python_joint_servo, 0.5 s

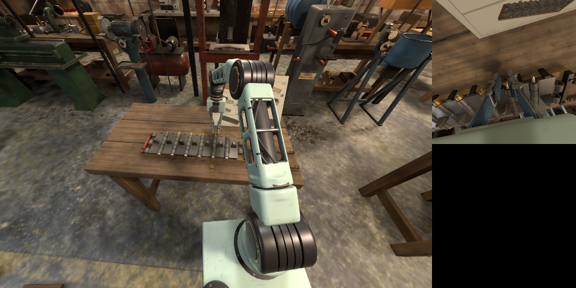R joints -2 55 9 65 -3 74 18, 591 85 50, -25 4 -97, -15 -99 0, 16. Torso joints 359. Base. Camera -3 129 641, 64 -5 -77, -8 -100 0
arm.servo_j([-0.036, 0.961, 0.155, 1.131, -0.055, 1.300, 0.315])
arm.gripper.move(0.016)
torso.move(0.359)
base.move(0.000, 0.000, 0.000)

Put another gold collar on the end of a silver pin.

arm.servo_j([-0.035, 0.942, 0.155, 1.172, -0.054, 1.279, 0.317])
arm.gripper.move(0.000)
